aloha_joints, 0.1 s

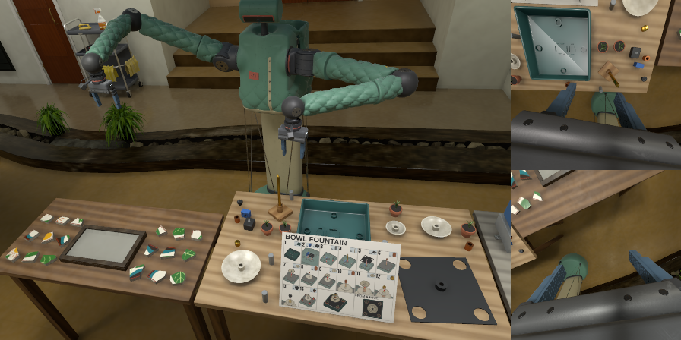R joints -23 119 23 99 116 -83 19, 700 -577 542, 0 0 -100, 0 -100 0, 110. L joints 100 64 -95 117 -87 90 51, 686 339 411, 6 0 -100, -3 -100 0, 67. Torso joints 811. Base. Camera 1815 703 1263, -71 -34 -62, -37 92 -9
[1.747, 1.124, -1.656, 2.048, -1.521, 1.564, 0.890, 0.61, -0.403, 2.074, 0.400, 1.734, 2.017, -1.446, 0.337, 1.00, 0.811, 0.000, 0.000, 0.000]

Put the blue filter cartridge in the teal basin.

[1.704, 1.068, -1.695, 2.096, -1.633, 1.463, 0.996, 0.61, -0.402, 2.073, 0.400, 1.736, 2.016, -1.446, 0.337, 1.00, 0.811, 0.000, 0.000, 0.000]
